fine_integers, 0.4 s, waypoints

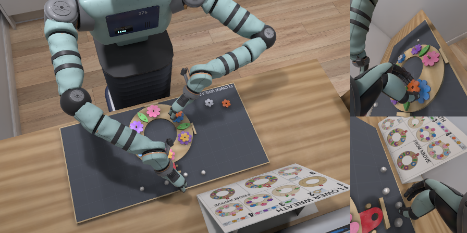R 656 -2 51, 0 0 -100, 87 50 0, 25, tips 13 21 104, 20 58 105, 6 59 106. L 398 84 68, 0 0 -100, -50 87 0, 27, tips 13 -18 105, 20 -57 105, 5 -57 106. Base. Camera 848 -120 1128, -38 17 -91, 30 95 5
65622,-157,5091,15744,27166,-29,2534,1262,2050,10420,1988,5821,10504,564,5868,10560,39770,8443,6813,-8088,30352,-8,2661,1279,-1768,10475,1989,-5700,10530,495,-5676,10561,0,0,0

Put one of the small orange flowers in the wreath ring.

65677,-90,5006,15745,27168,-24,2576,1275,2015,10427,1987,5842,10509,561,5885,10567,39865,8344,6188,-8164,30349,-81,1191,1372,-3555,10068,1893,-4934,10348,467,-4727,10239,27,-47,5
